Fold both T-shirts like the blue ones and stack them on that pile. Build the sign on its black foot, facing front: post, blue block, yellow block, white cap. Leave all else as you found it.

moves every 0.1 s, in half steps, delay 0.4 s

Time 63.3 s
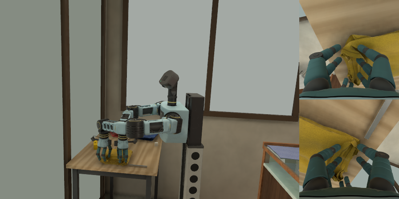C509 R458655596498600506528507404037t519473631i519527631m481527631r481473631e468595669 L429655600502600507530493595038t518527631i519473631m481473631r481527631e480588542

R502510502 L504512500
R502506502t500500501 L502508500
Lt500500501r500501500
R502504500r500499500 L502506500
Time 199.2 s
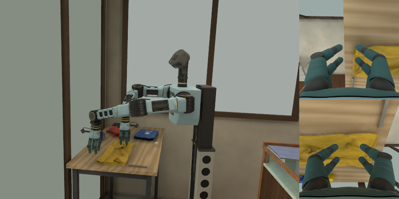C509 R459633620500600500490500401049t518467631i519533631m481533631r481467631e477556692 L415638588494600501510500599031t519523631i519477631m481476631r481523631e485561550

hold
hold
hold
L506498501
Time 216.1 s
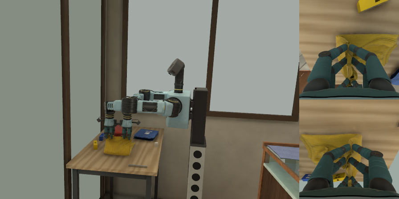C509 R461633640500600502489502401000t518498630i519514630m481506628r481487628e487568712 L430633644500600501511499599000t519506631i519490632m481492631r481509631e468564580

R510520567494500499500e512506575 L510520567494502501500
R510522567492502499500e514504571 L510522567494500501500
R510526567492502499500 L510524565494500501500
R509528563492500501500 L511526563494500501500
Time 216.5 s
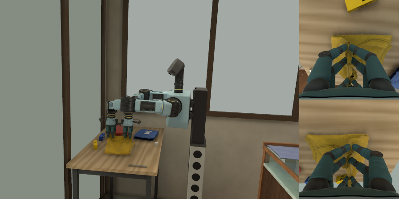C509 R461636650499600498489498401000t518498630i519514630m481506628r481487628e488569725 L431636654500600497511503599000t519506631i519490632m481492631r481509631e465565590

R509530561494500501500 L509530561494500501500
R511534559494500499500 L509534559494500501500
R511538557494500499500 L509538557494500503500
R509540555494500499500 L509540555494500503500
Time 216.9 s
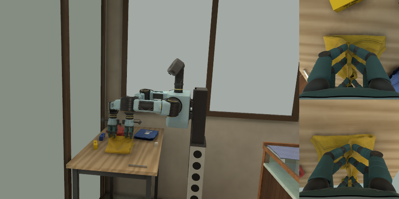C509 R462639661499600494488493401000t518498630i519514630m481506628r481487628e490570736 L432639664500600494511506599000t519505631i519489632m481492631r481509631e464568601

R510544553494500501500 L510542553492500503500
R508544547494500501500 L508542547
R507542541494500501500 L509542541494500501500
R505536531494500501500 L507536531494500501500i500539471r500463473
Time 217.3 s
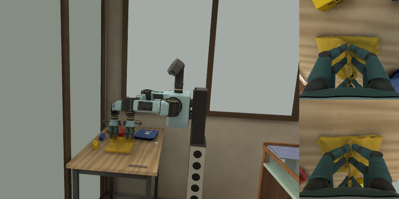C509 R464645670499599490489490401000t518498630i519514630m481506628r481487628e493573745 L433645673499599490511510599000t519505631i519489632m481492631r481509631e465571613

R506530523 L506530521
L505518512
R503510506498500500500
hold
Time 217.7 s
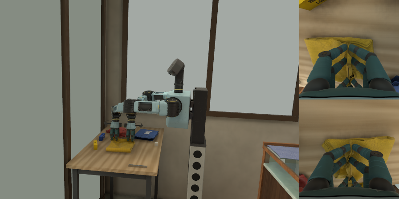C509 R464651677498599486489486402000t518498630i519514630m481506628r481487628e497576751 L433651680499599486511514598000t519505631i519489632m481492631r481508631e468576623

hold
hold
hold
hold
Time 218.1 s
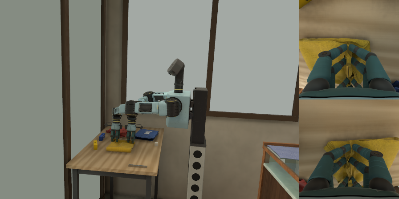C509 R465655679498599485489485402000t518498630i519514630m481506628r481487628e498578753 L434655683498599484511516598000t519505631i519489632m481492631r481508631e469578626

hold
R502498502t500519488i500468481m500476484r500524487 L502498500t500480488i500534477m500530479r500468479
R502498504502500500500t500500496i500487493m500494495r500508496 L502500502502500500500t500498496i500514491m500510492r500489492
R501498506t500480500i500508500m500516502r500490502 L502500504t500518500i500489498m500487499r500513499
R501500506504500500500t500477501i500516501m500523503r500484503 L503500506t500523500i500481499m500480500r500521500
R501500506t500475502i500520503m500524503r500481503 L503498506504500500500t500523501i500477500m500477501r500524501
R503500506504500500500t500487500i500512501m500514501r500489501 L503498506t500511501i500486501m500486501r500514501
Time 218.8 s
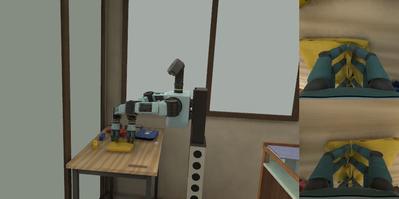C509 R465655680498599484489484402000t518497630i519513630m481506628r481487628e498578754 L434655683498599485511515598000t519506630i519490632m481491631r481508631e470578626

R503498506504500500500t500495500m500505500r500496500 L502498504504502500500t500503500i500495500m500495500r500505500
R503498506i500501500 L501500506504502500500
R503498508504500498500t500501500 L503500508t500498500i500504500m500504500r500496500
R503500510504500498500 L505500510504500498500t500494499i500509498m500509498r500491498
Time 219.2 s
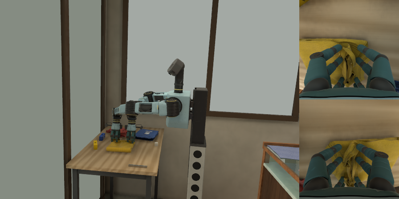C509 R465655681498599486489486402041t518471631i519528631m481529631r481471631e498578754 L434655684498599486511514598043t519530631i519471631m481471631r481529631e470578627

R503498516506500499500m500499500e502490504 L505498514504500498500t500500501i500500501m500500501r500500501
R504498520e502486504 L504496518506500499500i500497501m500497501r500502501
R504496522508500501500e503490506 L506494523508500501500t500503501m500496501r500504501
R506492523508500499500e503490506 L506492523508500501500t500501500
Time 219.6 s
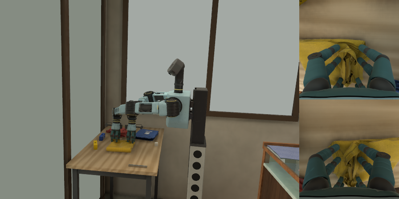C509 R465655682499599488489488401042t518471631i519529631m481530631r481471631e499577754 L434655686498599488512512599038t519528631i519474630m481473631r481527630e470579627

R504486518 L506486519i500499500
R503480514 L505480514
R503476508 L503476508
R502476504 L502476504
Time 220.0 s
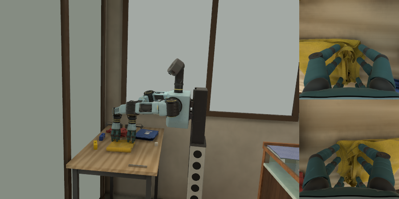C509 R465654686499600491489491401042t518471631i519529631m481529631r481471631e499575755 L434654689499600491512509599042t519529631i519471631m481471631r481528631e471579629

R502480502 L502478500
R502484500 L502482498
hold
hold
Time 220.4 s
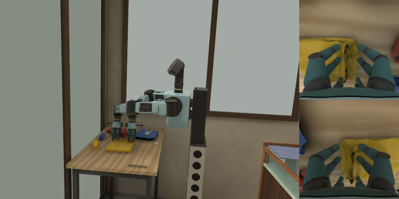C509 R465651688499600493489493401042t518471631i519529631m481529631r481471631e500574756 L435651691499600493512508599042t519529631i519471631m481471631r481529631e471577630

hold
hold
hold
hold
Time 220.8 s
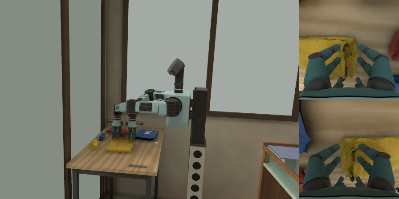C509 R466649688500600493489493401042t518471631i519529631m481529631r481471631e500573757 L435649691499600492512508599042t519529631i519471631m481471631r481529631e471576629

R502502498500502500500t500495500i500505500m500505500r500495500 L502502498502496500500t500505500i500495500m500495500r500505500
R502506498502504500500 L502506500502492498500
R500512498502508500500r500496500 L500512500502486498500
R500518500502510500500 L500518500502482498500
R500520500502510500500 L500520500504478500500
R502522500502510502500 L500522500504478500500m500499500r500501500
R502518498502510502500 L502518500502482500500
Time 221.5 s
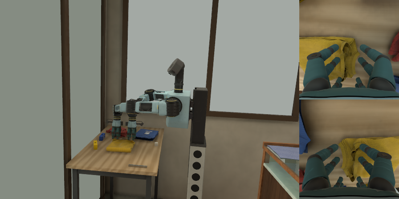C509 R466650688499600493487493401051t518466631i519533631m481533631r481467631e500573756 L435650692500600493509507599050t519533631i519467631m481467631r481533631e471577630

R502514498 L502514500502486500500
R502508498502504500500
hold
L502500498
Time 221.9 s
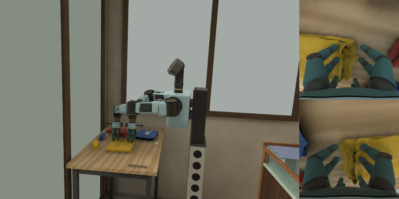C509 R465653688499600494482494402052t518466631i519534631m481534631r481466631e500575756 L434654692501600495498505600051t519534631i519466631m481466631r481534631e471579630

hold
hold
R500500500 L502500498
R500512498 L502512498
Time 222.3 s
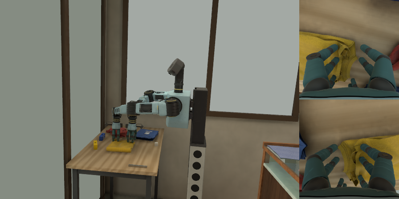C509 R465655688499600495480495402052t518466631i519534631m481534631r481466631e499575755 L434655692501600495494505600051t519534631i519466631m481466631r481534631e472580631

R500524498 L502524498
R502528498 L502530496
R502526498 L502528496
R502520498 L502520496
R502510500 L502514498
R502504500 L502508498
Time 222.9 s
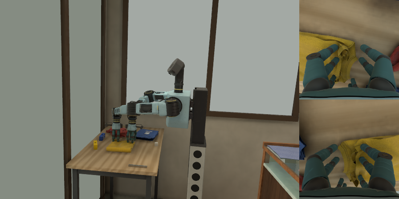C509 R465657688498600495480495402052t518466631i519534631m481534631r481466631e499577755 L434657692501600495494505600052t519534631i519466631m481466631r481534631e472581632

R502502500
Lm500499501
hold
Rm500501501 Lm500498501
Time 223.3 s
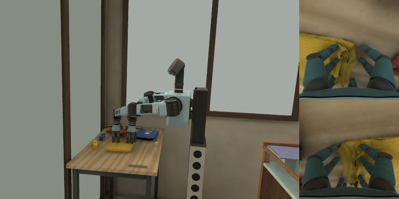C509 R465659688498600494480494402052t518466631i519534631m481534631r481466631e499578755 L434659692501600495494505600051t519534631i519466631m481467631r481534631e473583633

hold
Li500499500
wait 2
Rt500505500i500495500m500496500r500505500 Lt500495500i500504500m500503501r500495500
R500504498500500500500m500495500 L502504496i500505500m500504501
R500504496t500505500i500495500r500505500 L503504494500500500500t500495500i500505500m500505501r500495500
R500504496498500500500t500505500i500495500m500495500r500505500 L503504494498500500500t500494500i500505500r500495500
R500504496496500500500t500504500i500495500m500495500r500505500 L503506494t500495500i500505500m500505500r500495500
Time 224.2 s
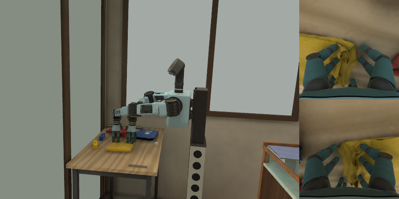C509 R465658688498600494480494402052t518466631i519534631m481534631r481466631e499578755 L434659692501600494494506600051t519534631i519466631m481467631r481534631e473583633

R501504494t500505500i500495500r500505500 L503506494496498500500t500494500i500505500m500505500r500495500
R501504494496500500500t500504500i500495500m500501500r500505500 L503504494t500494500i500505500r500495500
R501504494496500500500t500504500i500495500r500505500 L503504494496500500500t500494500i500505500m500504501r500495500
R501504494496500500500t500504500i500495500r500505500 L503504492t500494500i500505500m500504501r500495500
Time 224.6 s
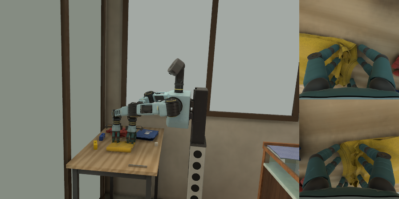C509 R465658687497600493480493402041t518473631i519530631m481530631r481472631e499578755 L434659691501600493494507600040t519527631i519471631m481470631r481528631e473583633

R501504492496500500500t500504500i500495500r500505500 L503504492496500500500t500494500i500506500m500504501r500495500
R501504492496500500500t500504500i500495500r500505500 L503504492t500494500i500506500m500505500r500495500
R501504492496500502500t500504500i500494500r500505500 L503504492496500500500t500494500i500506500m500505500r500495500
R499502492496500502500t500504500r500505500 L503504492t500494500i500506500m500505500r500494500
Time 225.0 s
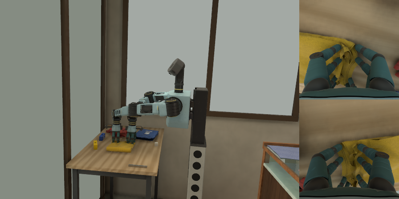C509 R465659686497600490480490403032t518478631i519526631m481529630r481478631e500578755 L434659690501600490494510599029t519520631i519475631m481474631r481522631e474583634

R499502492496500502500t500505500i500494500r500505500 L503504492496500502500t500494500i500506500m500505500r500494500
R499504492t500505500i500494500r500505500 L503504492496500502500t500494499i500507499m500505500r500494499
R499504492496500500500t500505500i500494500r500505500 L503504492496500500500t500494499i500507499r500494499
R501504492496500502500t500505500i500494499r500505500 L503504490496500500500t500494499i500507499m500505500r500493499
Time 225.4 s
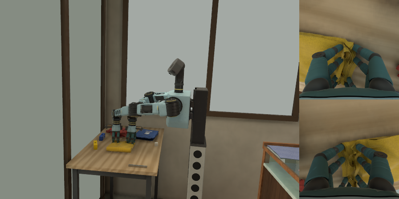C509 R465659685497599488480488403024t518482631i519522631m481529630r481484631e500579756 L435659689502599488494512599017t519512632i519479632m481478631r481517631e474583634

R501502492496500502500t500505500i500493499r500505500 L503504490496500500500i500507499m500500501
R501502492496500502500t500506500r500505500 L503504490496500500500t500494499i500502499m500499500r500494499
R501504492t500506500i500494500r500505500 Lt500499499m500499500r500494499
R501504494t500506500i500494500r500505500 L501504492r500494499
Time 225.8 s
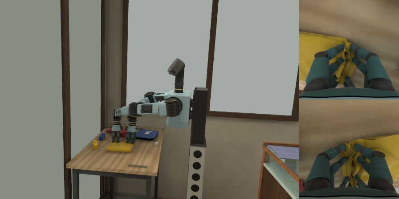C509 R465659684497599485480485403015t518487631i519519632m481529630r481489631e500580756 L435659688501599486494515599008t519507631i519483632m481481631r481513632e475583635

Rt500507500i500494500r500505500 Lr500494499
Rt500507499i500498499r500505500 Lr500494500
Rt500511494i500483493m500486497r500513493 Lt500499500i500502500r500493500
Rt500520487i500468483m500470490r500526482 Lr500493499
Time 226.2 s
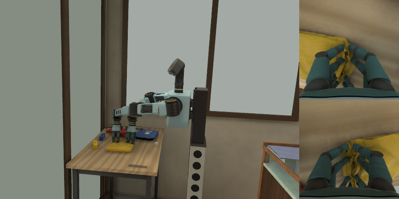C509 R464659683496598483479483404007t518492632i519515632m481529630r481494631e501580756 L435659688502599483494517598007t518505632i519483632m481480631r481510632e475583635

Rt500526481i500458472m500460481r500533472 Lt500496498i500507497m500506498r500492496
Rt500525483i500459473m500464483r500530475 Lt500486493i500522490m500522492r500478487
Lt500478486i500535480m500534482r500467476
Lt500476484i500538476m500537478r500465472
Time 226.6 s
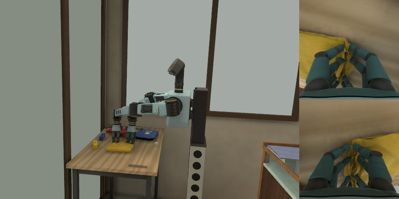C509 R464659683496598483480482404002t518497631i519515632m481525630r481502629e501580756 L435659688502599483494517598008t518506631i519483632m481479631r481507633e475583635

Lt500477485m500536479r500466473
hold
hold
hold
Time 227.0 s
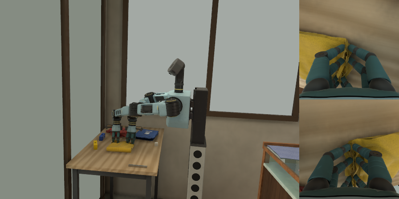C509 R464659683496598483480482404001t518497631i519514632m481523630r481503628e501580756 L435659687502599483494517598002t518504630i519485631m481483630r481502630e475583635

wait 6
R500496498502498498500 L500494496502500502500
R500484496 L503482494
R499470492504498496500 L501466490504502504500
R499456488506498497500 L503454488506502504500
R499446484508498497500 L503444484508504505500
R500442482508498497500 L504440482508504503500
R500442482508498497500 L504438482508504501500
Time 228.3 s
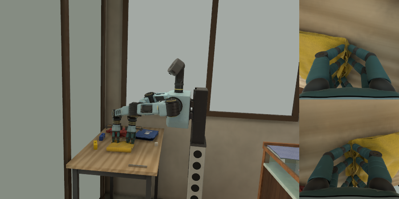C509 R464658683497599483480483403001t518497631i519514632m481523630r481503628e500579756 L435658687501599483494517598002t518504630i519485631m481482630r481502630e473581633

R499440484508498499500 L502438482508504499500
R500440482508498499500 L502440482508504499500
R500442482508498499500 L500442482508506499500
R500444482508500499500 L500444482508506499500
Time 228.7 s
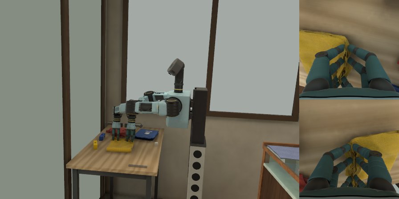C509 R464650681498599487481487403001t518497631i519514632m481523630r481503628e498575754 L435650685498599487496513599002t518504630i519485631m481482630r481502630e469575625

R499450484508500499500 L500448482
R501458486e488474477 L501458484506504499500
R501468488506498501500 L501468488
R503480492 L501478492
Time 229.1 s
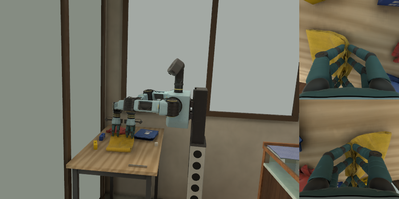C509 R463641679499600491482491402001t518497631i519514632m481523630r481503629e496571751 L435641683498600491498509600002t518504630i519485631m481482630r481502630e466570618

hold
R502494498
hold
hold
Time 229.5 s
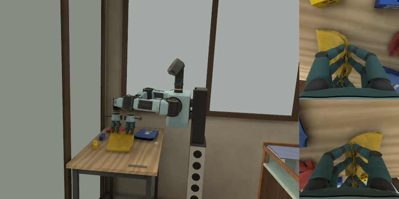C509 R463635677500600495482495402001t518497631i519514632m481523630r481502629e495567748 L434634681499600494500506600002t518504630i519485631m481483630r481502630e466567614

hold
hold
R502492500 L502492498
R502480500e500484500 L502480498e500484502
